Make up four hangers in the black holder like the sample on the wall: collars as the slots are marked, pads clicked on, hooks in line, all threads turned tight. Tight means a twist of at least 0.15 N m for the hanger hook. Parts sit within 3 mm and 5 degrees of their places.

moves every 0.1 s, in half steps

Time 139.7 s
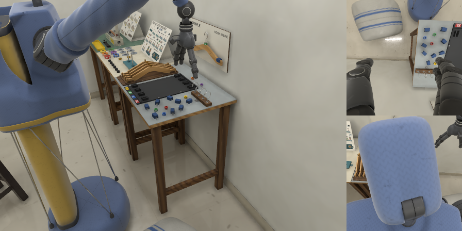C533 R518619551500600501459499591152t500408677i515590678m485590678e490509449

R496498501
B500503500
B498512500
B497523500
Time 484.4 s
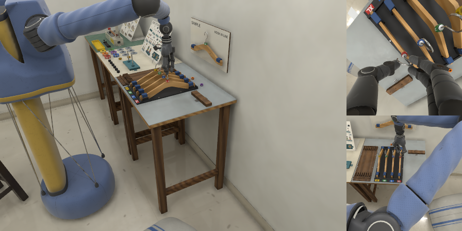C533 R492660642500600500539500592020t500478676i515521678m485521678e474542541

R492496496499596498500e503518491
R493496498499576498500e500504494
R496488501500512500500e492466507
R499476503500460500500e488456508
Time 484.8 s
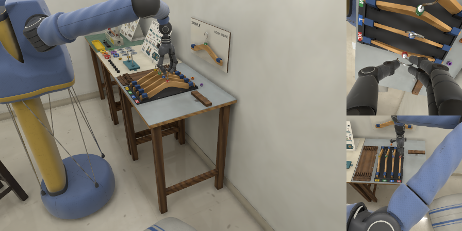C533 R491660641500600500575500566020t500478677i515521678m485521678e473540540

R501460504500442500500e489462504
R501458502500452500500e491474499
R501472502500474500500
hold
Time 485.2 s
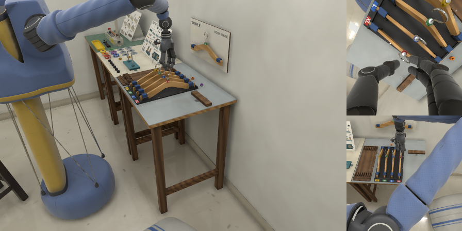C533 R492653641500600500550500586020t500478677i515520678m485521678e471533541

hold
R499496503500500500500
R496496501
R496496501500488500500
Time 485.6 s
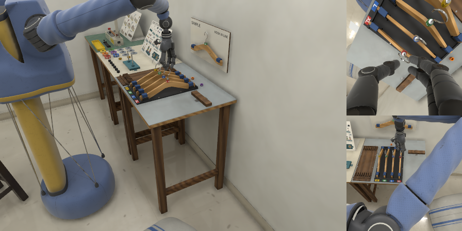C533 R492653641500600500550500587020t500478677i515520678m485521678e471533541

R497498503500452500500
R500498506500420500500e497488509
R499498509500404500500
R496496508500402500500e496482514
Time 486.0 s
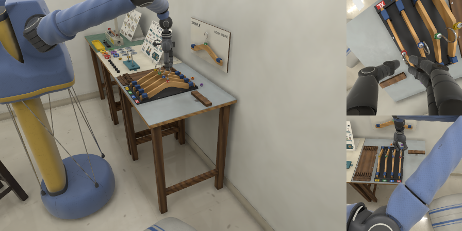C533 R492653642500600500502500600020t500478677i515520678m485521678e471531543

R496496508500400500500
R496496508500400500500e496482514
R494498506500402500500
R491496505500400500500e494480513
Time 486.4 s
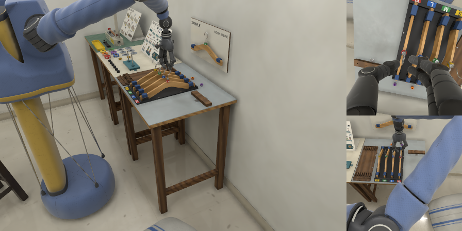C533 R492653644500600500433500575020t500478677i515520678m485521678e469526545

R491496503500400500500e493480511
R491496505500400500500e494480513
R491498503500402500500e494482513
R490496501500400500500e493480511
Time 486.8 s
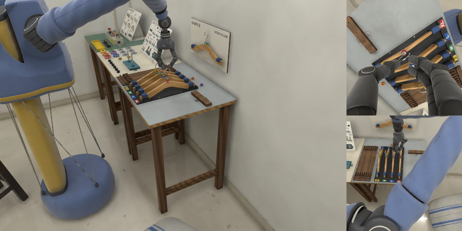C533 R490653645500600500400500509020t500478677i515520678m485521678e468521548

R489496499500400500500e492482509
R491498497500400500500e492484509
R491504499500410500500e505514496
R492512501500424500500e523554480
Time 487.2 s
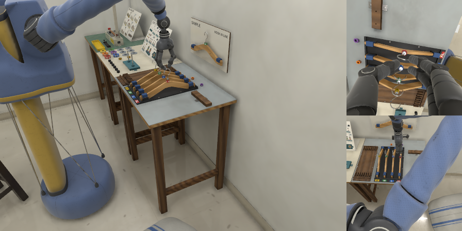C533 R489653644500600500419500441020t500478677i515520678m485521678e466518549

R494526500500452500500e526564483
R497536499
R499528503500526500500
R499510504500570500500
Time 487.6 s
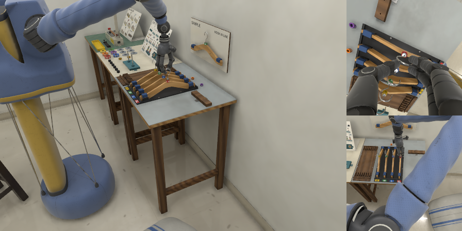C533 R489660644500600500428500431020t500478677i515520678m485521678e470528547

R501502504500592500500e511530494
R503500503499598498500
R505498503499598498500e509526495
R504498501500598500500
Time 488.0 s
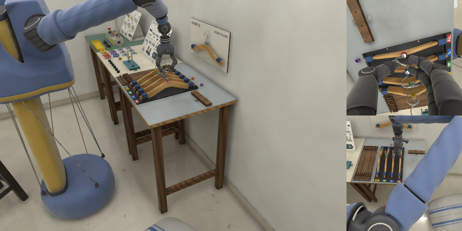C533 R490661644500600500400500494020t500478677i515520678m485521678e472533546

R504498501500600500500i500501500e506524494
R504498499499596498500e503512497
R502496499499594498500e501504497
R501496497500592500500t500501499
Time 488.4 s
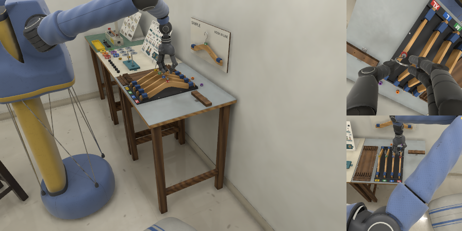C533 R491661644500600500421500562021t500478677i515521678m485521678e473536545

R501498496500594500500e504520488
R500498494499598498500
R499498496499600498500e504522488
R498498494500598500500
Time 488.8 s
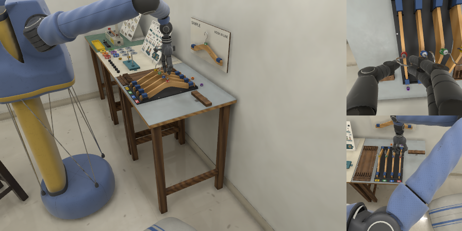C533 R492661643500600500481500598020t500479676i515521678m485521678e474539543

R496496495500598500500i500499500e504522486
R494496494499598498500
R494498494499598498500t500499501e503520489
R492498496500596500500e503520489
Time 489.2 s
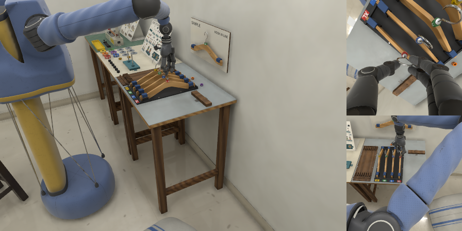C533 R492661641500600500552500585020t500479676i515521678m485521678e474543540

R493496498500584500500e502512493
R496490499500526500500e494474506
R501480502500466500500e489458506
R502462506500444500500e489460504
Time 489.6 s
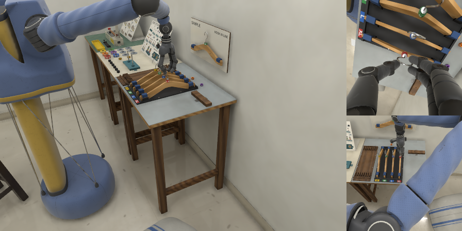C533 R492659641500600500569500572020t500478677i515520678m485521678e473539540

R499456504500442500500e490468501
R499468504500430500500e493476504
R500488506500414500500e497484509
R501498508498404501500e498486513
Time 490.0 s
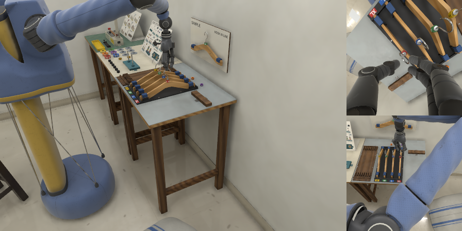C533 R492653642500600500524500597020t500478677i515520678m485521678e471533542

R499496509498400501500e497482516
R494496508500402500500e497486511
R494496506500406500500e501502504
R493496504500410500500e501504504
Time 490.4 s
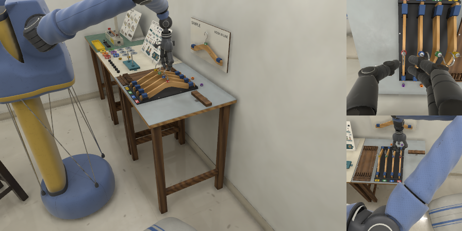C533 R492653644500600500453500588020t500478677i515520678m485521678e471530544

R493498504500408500500e498494507
R494496506500404500500e497484509
R491498505500402500500e497486509
R491498503501400502500e495484510
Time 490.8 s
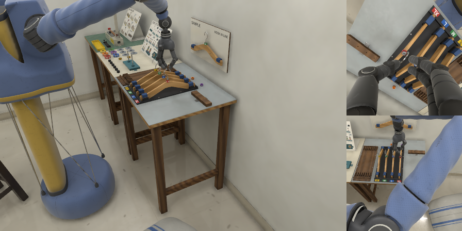C533 R491653644500600500407500537020t500478677i515520678m485521678e470527546

R490498501498400501500e494482508
R490494501500400500500e492482509
R489496499500402500500e493482504
R491500499501404502500e498494501
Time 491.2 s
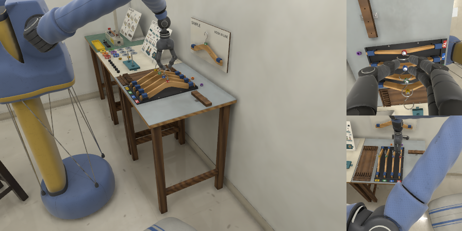C533 R489653644500600500407500464020t500478677i515520678m485521678e468522548

R491508499500418500500e510524492
R493520498500436500500e513534494
R496532499500464500500e511526503
R496532501500500500500e506508511
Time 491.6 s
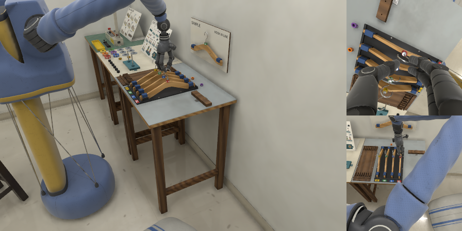C533 R489658644500600500433500425020t500478677i515520678m485521678e469525548

R499518503500548500500e506512506
R503506503499584498500e509524495
R506500504501598497500
R505500503499600498500e511530490
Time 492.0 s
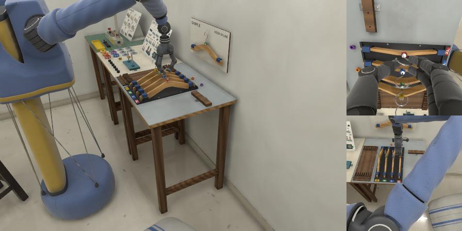C533 R490661644500600500406500467020t500478677i515520678m485521678e471529548

R504498501500600500500
R503498503500598500500e508524493
R503498501499598498500
R502496499499600498500e506522492
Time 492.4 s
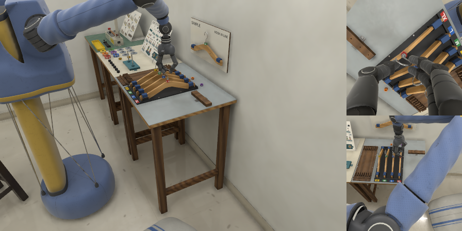C533 R491661644500600500408500539020t500478677i515520678m485521678e472533546

R503498497500600500500i500501500
R503498495500598500500t500501499
R501498496499600498500i500501499e506524485
R499498496499600498500
